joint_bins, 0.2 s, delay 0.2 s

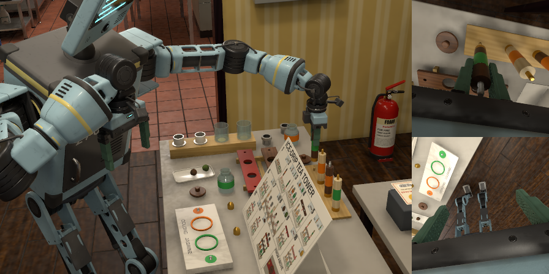R joints 117 37 -64 112 -73 115 -100, 400 -166 434, 0 0 -100, 0 -100 0, 110. L joints 97 63 -90 58 -89 77 -145, 511 599 138, 0 1 -100, 66 -75 -1, 24. Torso joints 458. Base. Camera 1224 -881 1055, -55 68 -48, 79 61 -6

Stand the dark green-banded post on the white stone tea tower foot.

128 128 128 128 128 128 128 255 132 140 131 166 124 136 191 33 128 128 128 128
